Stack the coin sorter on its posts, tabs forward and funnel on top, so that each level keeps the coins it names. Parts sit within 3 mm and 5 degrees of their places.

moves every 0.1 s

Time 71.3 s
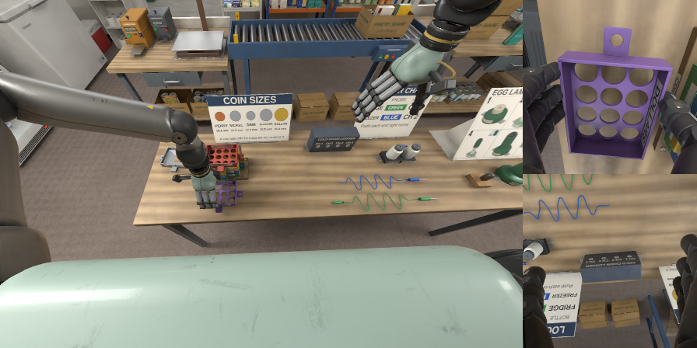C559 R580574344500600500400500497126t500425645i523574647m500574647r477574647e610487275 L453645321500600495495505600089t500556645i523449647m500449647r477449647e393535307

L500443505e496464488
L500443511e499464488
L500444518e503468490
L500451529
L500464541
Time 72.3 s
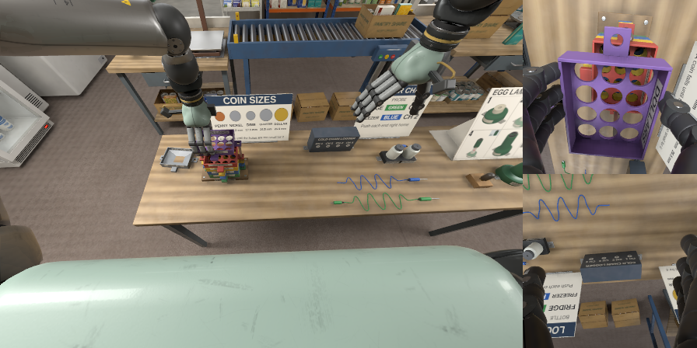C559 R580574344500600500400500497126t500425645i523574647m500574647r477574647e610487274 L454610353500600494496506600089t500556645i523449647m500449647r477449647e403515307

L499498506e506500503
hold
hold
hold
L499505499
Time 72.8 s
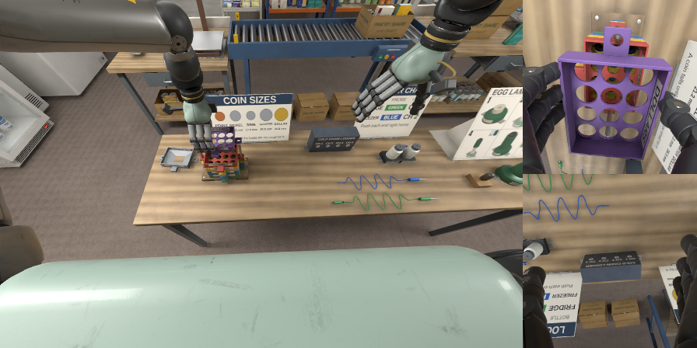C559 R580574344500600500400500497126t500425645i523574647m500574647r477574647e610487275 L454610355500600495496505600089t500556645i523449647m500449647r477449647e404515307

L499510500501500499500
L499511500
L499512499
L499516498
L500519498
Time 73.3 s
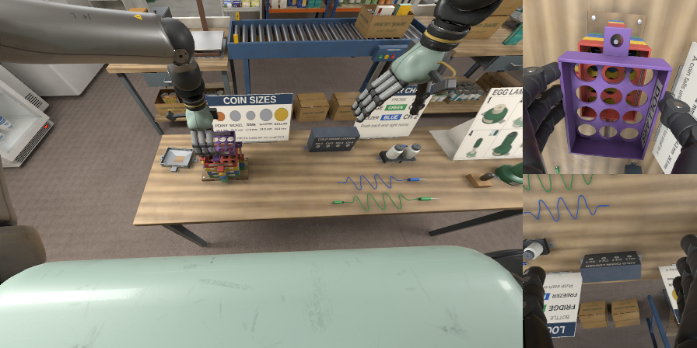C559 R580574344500600500400500497126t500425645i523574647m500574647r477574647e610487275 L453617355501600496496504600089t500556645i523449647m500449647r477449647e403519309

L500522499
L499522499
L499517499
L500509499
hold
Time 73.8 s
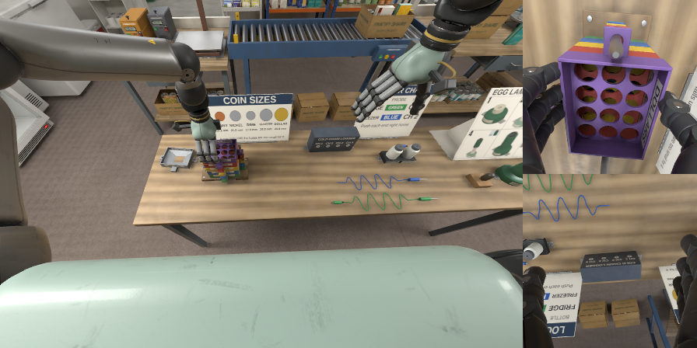C559 R580574344500600500400500497126t500425645i523574647m500574647r477574647e610487275 L454627355501600496496504600089t500556645i523449647m500449647r477449647e404525311

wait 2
L499500499
Lt500471499i500516500m500516500r500516500
Lt500490500i500505500m500505500r500506500
L499499499t500501500i500499500m500499500r500499500
hold
Li500499500m500499500r500499500
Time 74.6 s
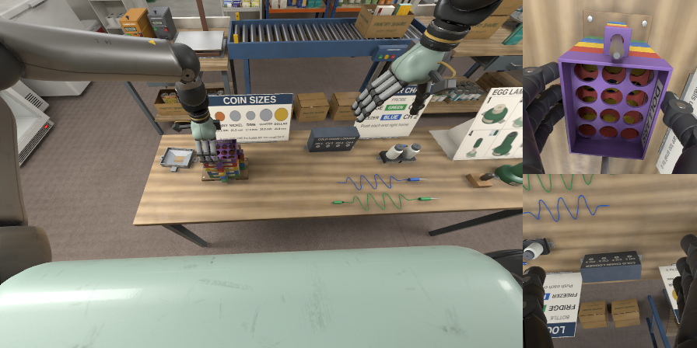C559 R580574344500600500400500497126t500425645i523574647m500574647r477574647e610487275 L453627355501600496496504600094t500559645i523447647m500447647r477447647e404525311

Lt500500501r500499500
Lt500502500i500497500m500497500r500497500
L500498499t500506500i500493500m500493500r500493500
L500496499t500508499i500490500m500490500r500491500
L500489499t500505500i500493500m500493500
L497482499t500502500i500497500m500497500r500497500
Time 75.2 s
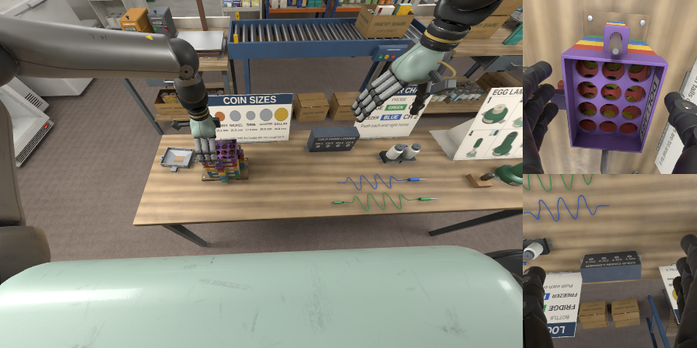C559 R580574344500600500400500497126t500425645i523574647m500574647r477574647e610487275 L454623355501600496496504600110t500565645i523437647m500438647r477438647e404524310

L488475502500501500500
L475472507500502501500t500499500
L460485512499503500500e490490491
L449502515499503500500
L446514516500504500500
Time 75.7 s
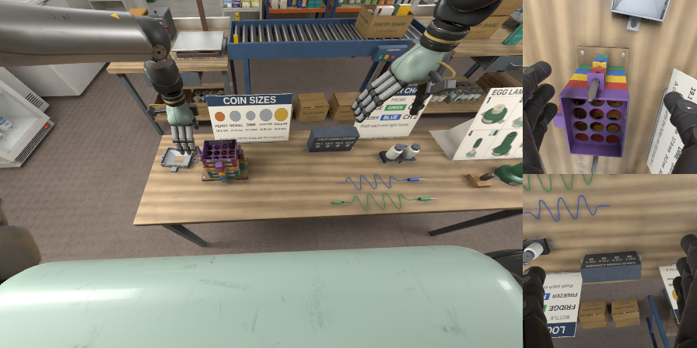C559 R580574344500600500400500497126t500425645i523574647m500574647r477574647e610487275 L434617362501600495500505600109t500564645i523437647m500438647r477438647e398519306

L448521516500504501500
L452528514500504501500
L458534512500504501500e494528505
L469539509501503501500e495534506
L481540504501502500500e499534507
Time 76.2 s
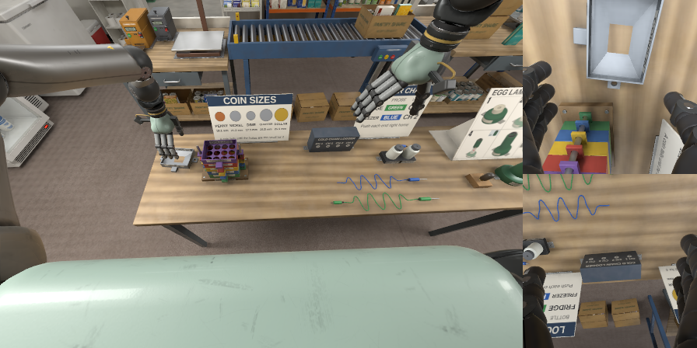C559 R580574344500600500400500497126t500425645i523574647m500574647r477574647e610487275 L412636369500600495507505600109t500564645i523437647m500438647r477438647e393531307

L491533501e502526506
L497523500501501501500e504516505
L501511499
L501502498
hold
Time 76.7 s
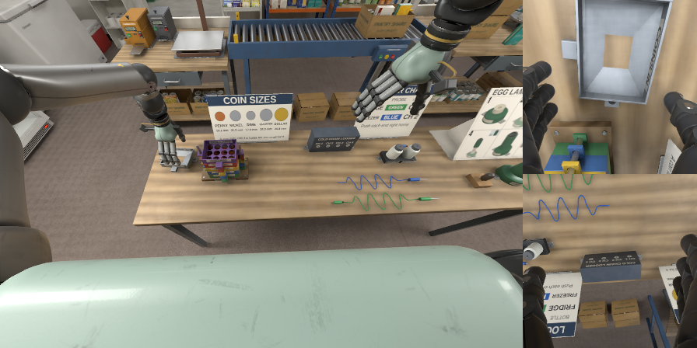C559 R580574344500600500400500497126t500425645i523574647m500574647r477574647e610487275 L411644369499600495509505600109t500564645i523437647m500438647r477438647e393539308

hold
L501507500e505511504
L501516502e505520505
L501521501
L501522500500500499500
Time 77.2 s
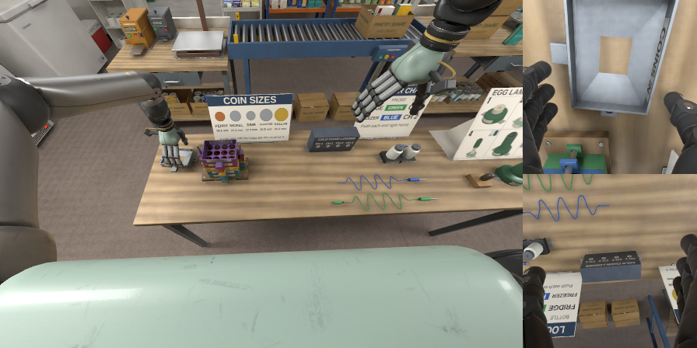C559 R580574344500600500400500497126t500425645i523574647m500574647r477574647e610487275 L411652370499600495509505600109t500564645i523437647m500438647r477438647e394545309

L501519499
L500513499500500500500
L500507499
hold
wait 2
Lt500496500i500503500m500503500r500503500
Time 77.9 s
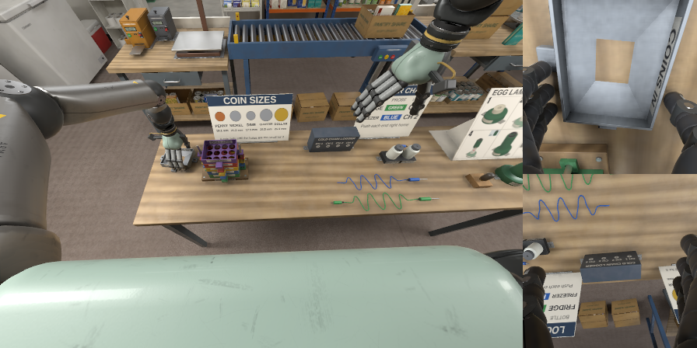C559 R580574344500600500400500497126t500425645i523574647m500574647r477574647e610487275 L411657370500600495509505599109t500564645i523437647m500438647r477438647e396549310

Lt500495500i500504500m500504500r500504500
Li500504500m500504500r500504500
Lt500497500i500505500m500504500r500504500
Lt500498500i500505500m500504500r500505500
Lt500498500i500505500m500504500
Lt500497500i500505500m500505500r500505500
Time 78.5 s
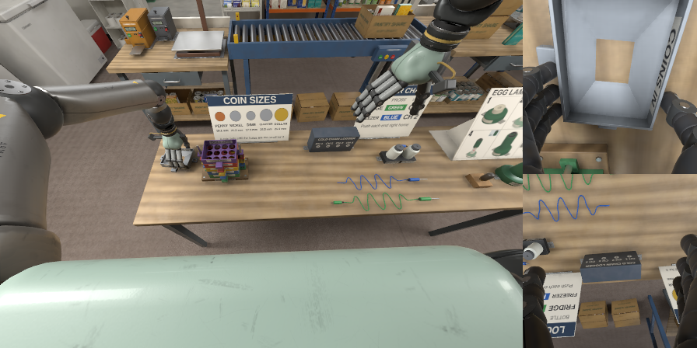C559 R580574344500600500400500497126t500425645i523574647m500574647r477574647e610487275 L411657370500600495509505599097t500559645i523445647m500444647r477445647e396549310

Lt500497500i500505500m500505500r500505500
Lt500501500i500500499m500505500r500505500
Lt500499500i500501500m500501500r500501500
Lt500485501i500506500m500505500r500505500
Lt500470500i500514501m500512501r500512501
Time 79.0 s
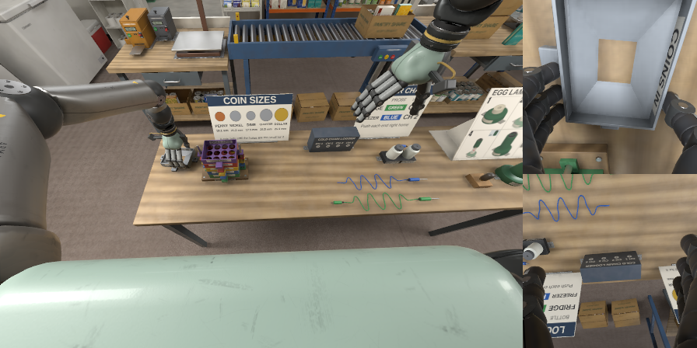C559 R580574344500600500400500497126t500425645i523574647m500574647r477574647e610487275 L411657370500600495509505600093t500558645i523448646m500448647r477448647e396549310

Lt500461497i500519500m500518500r500518500
Li500519500m500519500r500519500
L500493498t500462495i500522499m500521499r500521499
L500482498
L500467499
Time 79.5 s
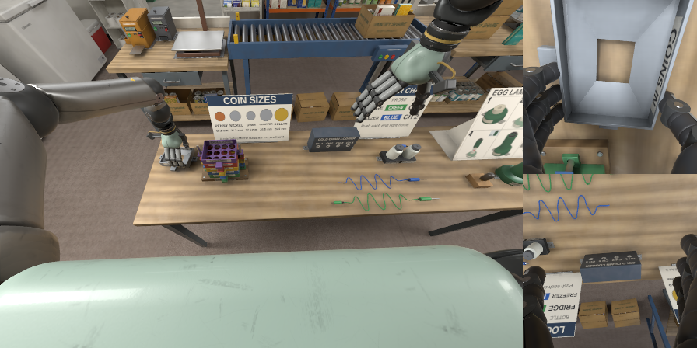C559 R580574344500600500400500497126t500425645i523574647m500574647r477574647e610487275 L411654370500600495509505599090t500556645i523448646m500448647r477448647e395547309

L502453499
L506444498
L512439496
L520440494500498500500e505465496
L531445491500496500500e512462498
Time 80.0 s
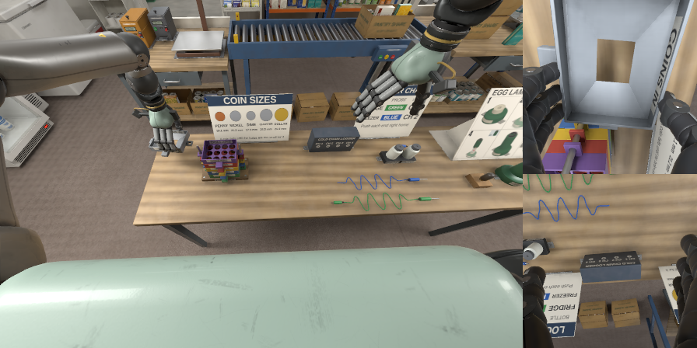C559 R580574344500600500400500497126t500425645i523574647m500574647r477574647e610487275 L417624369500600496508504600089t500555645i523448646m500448647r477448647e393530306

L542456488499496500500e519464501
L551470486499496500500e522474504
L558482485500496500500e526479507
L560492484500496500500e528488510
L560497484500496500500e528496512
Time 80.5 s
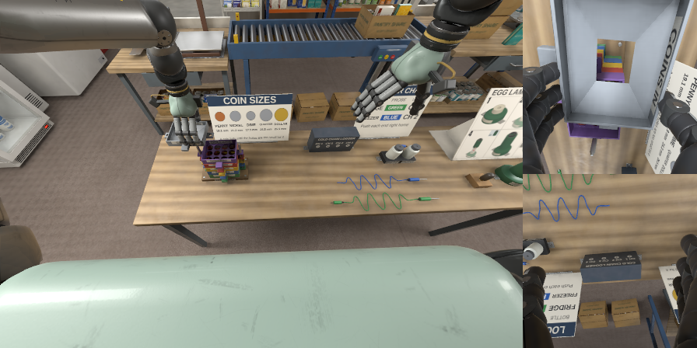C559 R580574344500600500400500497126t500425645i523574647m500574647r477574647e610487275 L445610362500600495500505600089t500556645i523448646m500448647r477448647e403516307

L555500484500496500500e527502513
L546499487500497499500e524502511
L533499490
L520499493
hold
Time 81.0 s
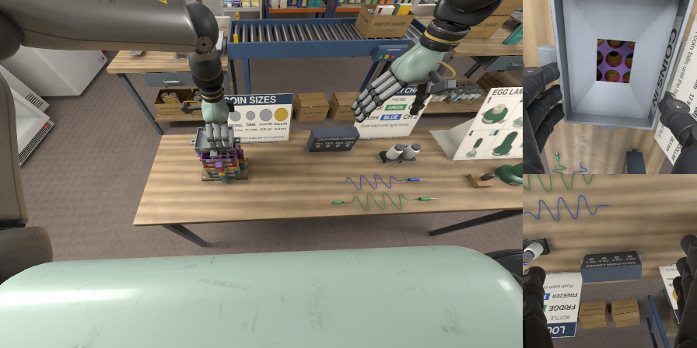C559 R580574344500600500400500497126t500425645i523574647m500574647r477574647e610487275 L467610356500600495495505600089t500556645i523448646m500448647r477448647e414516312

L500499499
hold
hold
hold
L499504498
